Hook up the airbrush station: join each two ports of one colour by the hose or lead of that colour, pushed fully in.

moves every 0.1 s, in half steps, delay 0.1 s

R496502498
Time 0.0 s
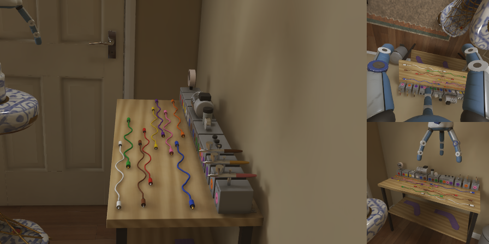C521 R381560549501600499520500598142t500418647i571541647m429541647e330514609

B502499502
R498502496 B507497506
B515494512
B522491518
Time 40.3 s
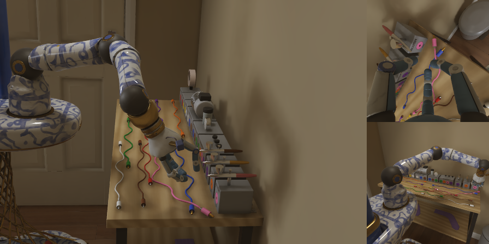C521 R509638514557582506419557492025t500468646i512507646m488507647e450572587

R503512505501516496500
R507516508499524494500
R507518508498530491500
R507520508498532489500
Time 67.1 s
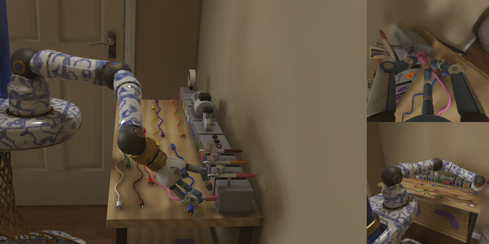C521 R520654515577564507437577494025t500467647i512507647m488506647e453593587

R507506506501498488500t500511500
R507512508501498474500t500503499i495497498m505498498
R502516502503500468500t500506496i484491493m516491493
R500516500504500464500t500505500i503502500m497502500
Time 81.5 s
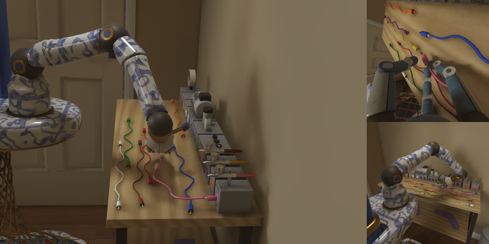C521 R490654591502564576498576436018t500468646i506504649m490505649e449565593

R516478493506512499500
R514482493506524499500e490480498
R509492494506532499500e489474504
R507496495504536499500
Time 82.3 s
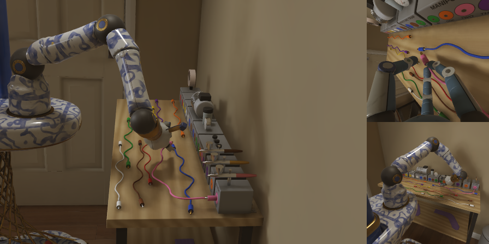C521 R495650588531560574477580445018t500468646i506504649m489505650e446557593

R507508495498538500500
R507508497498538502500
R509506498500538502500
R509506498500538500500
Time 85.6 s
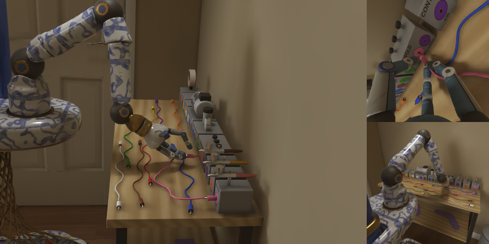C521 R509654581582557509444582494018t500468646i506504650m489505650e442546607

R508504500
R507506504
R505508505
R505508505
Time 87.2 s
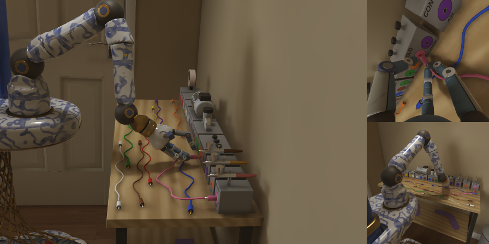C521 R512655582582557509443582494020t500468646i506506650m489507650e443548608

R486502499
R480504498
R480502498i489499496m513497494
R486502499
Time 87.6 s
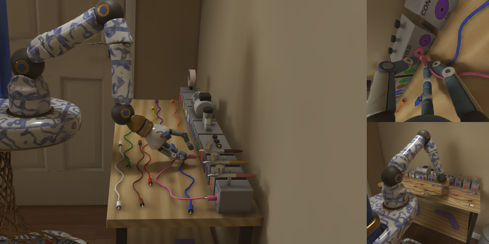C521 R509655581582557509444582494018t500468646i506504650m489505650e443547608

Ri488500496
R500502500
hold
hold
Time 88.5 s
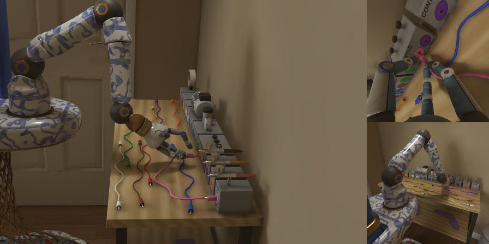C521 R509654581582557509444582494018t500468646i504505650m488505650e442546608

R505506503
R505508505
R507508506
R507506506
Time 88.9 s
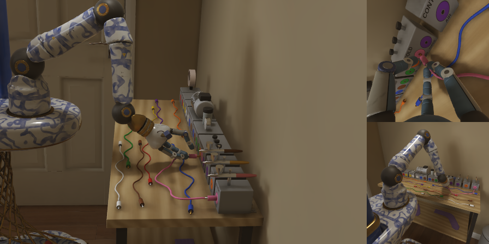C521 R511654581582557509444582494018t500468646i504505650m488505650e443547608

R505506505
R505504503
R506502501500500498500
R506502499
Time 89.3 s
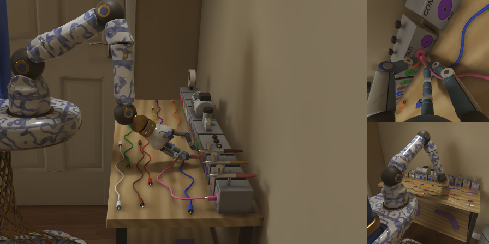C521 R512655582582557509444582494018t500468646i504505650m488505650e443548608

R506502499
R506502499
hold
hold
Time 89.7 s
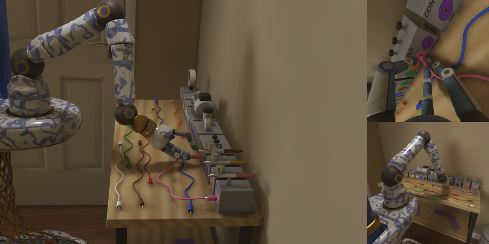C521 R513655582582556509444583494019t500468646i504506650m488506650e443548608

R504502501
R504502501499500496500
R506502499502500482500
R510502500504502470500
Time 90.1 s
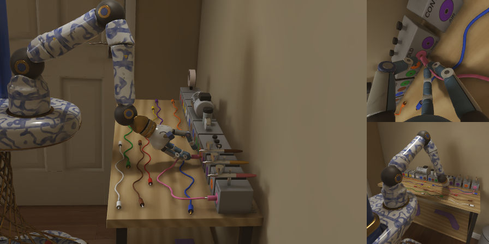C521 R513655582584554509446584494019t500468646i504506650m488506650e444549608

R515504499504502472500
R515504499503500478500
R516502501501500486500
R520502502
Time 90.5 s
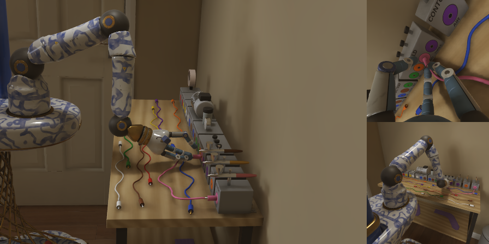C521 R514655581592539510461592496020t500468646i504507650m488507650e448556606

R523500505
R523502505i488497495
R520502502i487497494m513493494
Ri488497494
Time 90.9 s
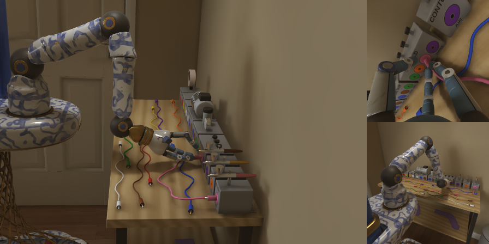C521 R515655582592539510462592496021t500468646i505508651m489509650e448557606

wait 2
R512502501
R506502501
R502502500
R500502500
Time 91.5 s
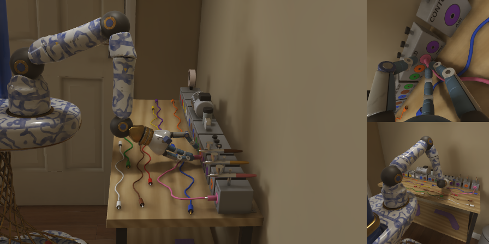C521 R515655582592538510462592496021t500468646i506508651m489509650e448557606

hold
Rm512494494
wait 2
Ri502500499m492502499
Ri504500498m489503499
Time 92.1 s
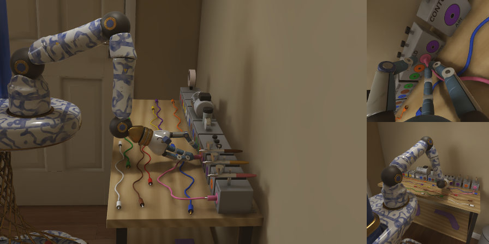C521 R515655582592538510463593496020t500468646i506507651m489507650e448557606

Ri506501499m489503499
Ri504501499m499500497
Rm506498498
Ri501500499m508498499
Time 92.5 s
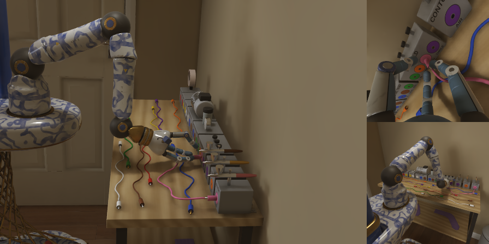C521 R515655582592537510463593496028t500468646i510507649m480509648e448557606

Ri501500499
Ri501500499m503499500
hold
hold
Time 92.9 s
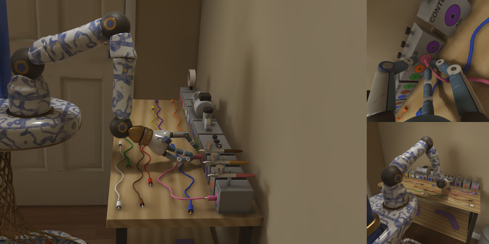C521 R515655582592537510463593496024t500468646i511507647m488507647e448557606

R497512503502500492500t500505500i507503499m494503499e510518512
R497520505501502486500t500511500e518538520
R499516506500502490500t500502499i501500498m500500498e513528517
Rt500507496i488493493m513493493
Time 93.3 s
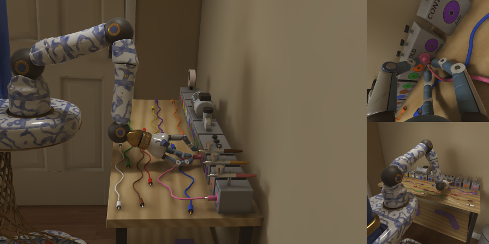C521 R515657583594532509468595497025t500475646i516509646m484509646e451562608

R498502500500500498500t500504500i502501501m498501501
R500502500t500501502
Rt500500502
Rt500503499i494497498m506497498
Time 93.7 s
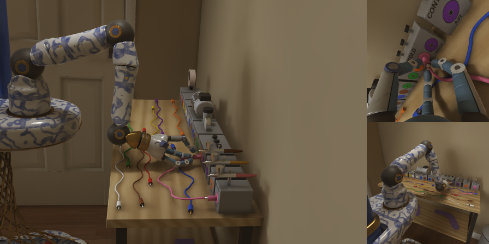C521 R515657583595531509469595497023t500477646i516509646m484509646e451564608

Rt500502500i501501500m499501500
hold
Rt500500501
R500504500t500504500i497499501m503498501
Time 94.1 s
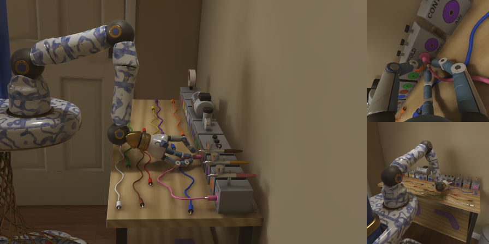C521 R515657583595531509470595497023t500479646i516509646m484510646e451564608

R500508500t500505500i496498500m503498500e500498508
R500508500t500505500i496498500m504498500e501502513
Rt500505500i496498500m504498500e500498510
Rt500501500i499500500m501500500
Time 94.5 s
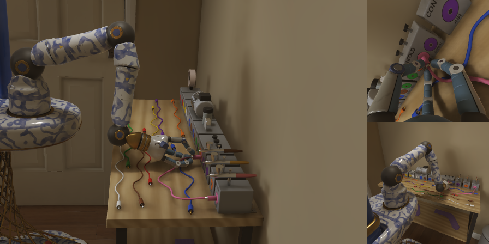C521 R515658583595531509470595497015t500485647i513508646m487508646e452565610

Rt500511495i486492492m514492492
R502502500t500523486i472484478m527484479
R504498501t500525484i470482474m530483475e497490514
R508496502e498492520
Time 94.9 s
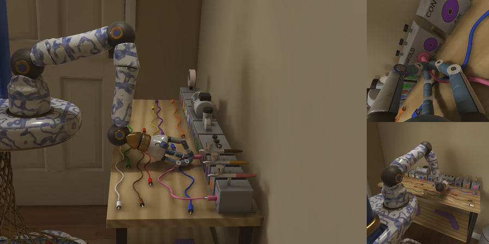C521 R515657583595530509470595497002t500491644i508504644m492505644e452565610

R514498503m528484476
R518500502t500521486i472484476
R524502503m528484477
R528502504t500520487
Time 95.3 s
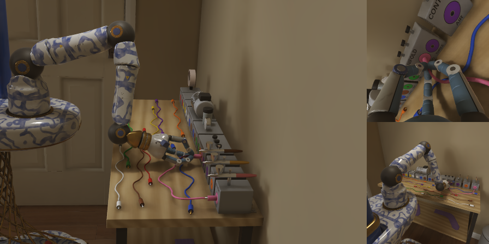C521 R515656583595531509469595497001t500492643i507503644m492505644e452565612

R534502505
R540502506t500519487i473486477m527484478
R544502505t500515490i477488482m523486483
R540498504t500512493i480488486m521486486
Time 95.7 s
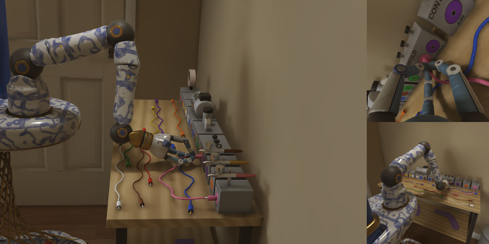C521 R517657583594531509469595497001t500494643i507504643m492507643e452565613

Rt500508496i484491490m516488491
R530502504t500504498i489493494m512491495
R514504503t500500501i494496497m507494498
R502506502t500497502i497498500m503495500
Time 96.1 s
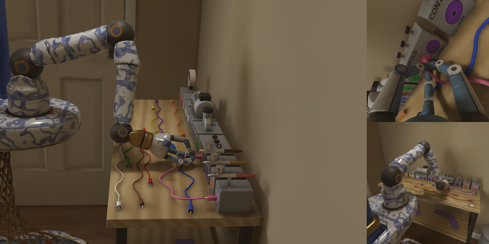C521 R517656583595531509469595497002t500494642i508505644m491508644e452565613

R496506501t500498501i496497498m504495498
R496504501t500500499i494497497m506495497
Rt500502499i492497496m507495497
Rt500503499i491497496m508495496
Rt500504498i490496495m509494495
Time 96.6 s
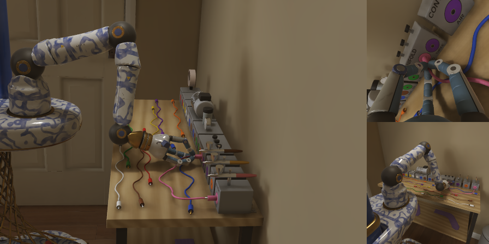C521 R516657583595531509470595497003t500492644i509503645m492506645e452566613

Rt500505498i489496494m510494495
Rt500506497i488495493m511493493
Rt500507496i487495492m512492492
R496502499t500508496i486494491m513492492
Rt500509496i485493491m514491491
Rt500508496i486494491
Rt500504498i491497495m508494495
R498502500t500501500i495499498m504497498
Rt500490500i506503500m496502500
Rt500480498i510506499m494504500
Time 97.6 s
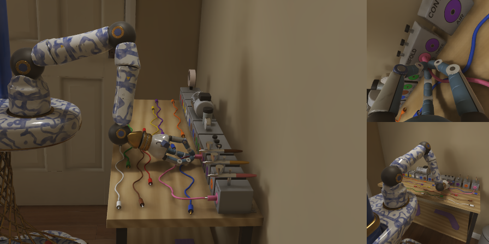C521 R516657583595531509470595497003t500492645i509503645m492505645e452566613

Rt500481497i510506498m492505499
Rt500483500i502503500m497502500
Rt500493503i497500502m501499501
Ri495499503m503498502
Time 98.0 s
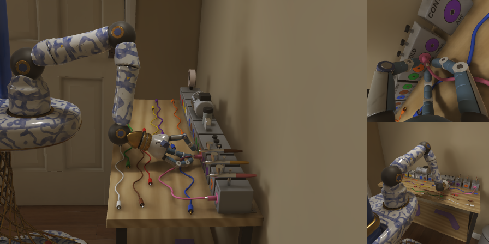C521 R515657583595531509470595497028t500470643i517508644m485509645e452566613

Rt500501502
Rt500501501i497499500
Rm501499500
hold
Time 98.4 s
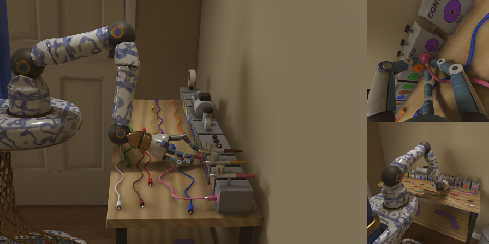C521 R515657583595531509470595497024t500468646i512507646m488507646e452566613

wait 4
R502502500
hold
hold
hold
R498500500500500510500
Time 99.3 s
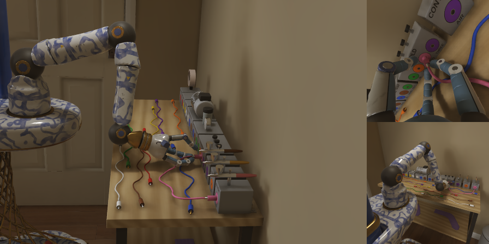C521 R516657583595531509470595497024t500468646i512507646m488507646e452566613

R496496499497500522500
R496492501497500526500
R496492501496500528500
R496494499498500530500
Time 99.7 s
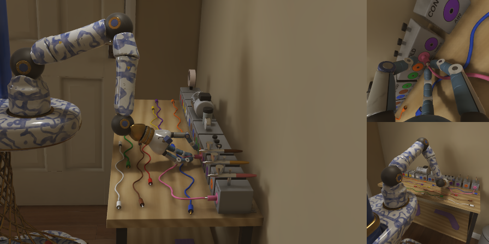C521 R515656583589544509456590496024t500468646i512507646m488507646e450559615

R496494499498500530500
R496494499497498526500
R498494500495500522500
hold
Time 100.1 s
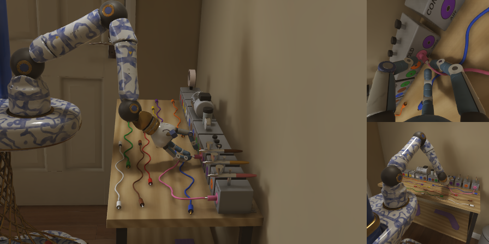C521 R514655583578562508439579494024t500468646i512507646m488507646e445550618

R500500500499500504500
hold
hold
hold
R488480510500502500500
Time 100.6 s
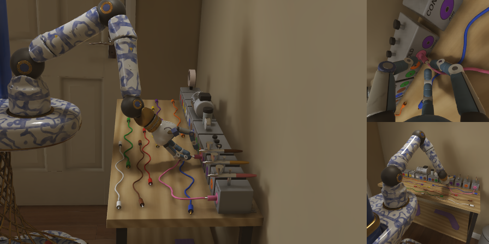C521 R514654583576564507436577493024t500468646i512507646m488507646e443548618

R479460524500506500500
R480464557500518500500
R488482587500530500500
R488496604500538500500
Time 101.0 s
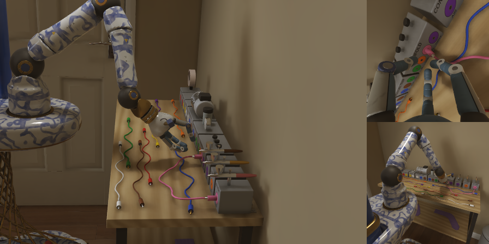C521 R511648589577564503436577498024t500468646i512507646m488507646e437541624

R490502604498540500500
R492504605498540502500
R492504605498540502500
R492502603498540500500
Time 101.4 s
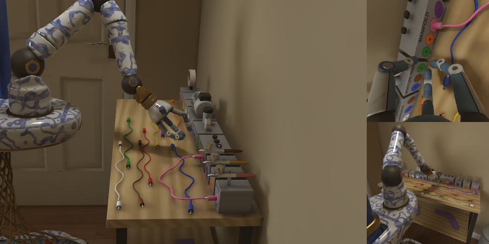C521 R509647611574564481437576516023t500468646i512507646m488507646e426540651

R494502605498540500500
R496502607498540498500
R498500608498540498500
R499500610498540498500
